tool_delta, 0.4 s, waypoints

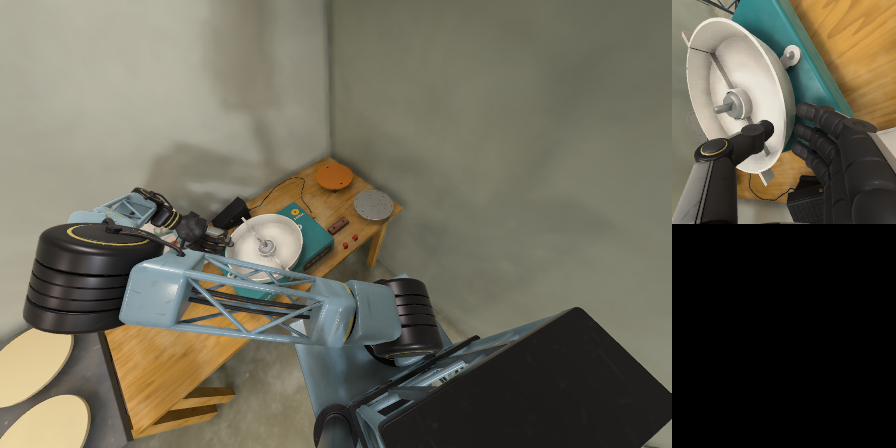R -429 739 438, 52 85 2, -85 52 -6, 26, tips 0 -26 176, 30 24 178, 0 24 178, -30 23 178. Camera 1627, 0 81 59, 100 0 0

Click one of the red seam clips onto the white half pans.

R500489475500500500501t500499500i500500500m500500500r500501500
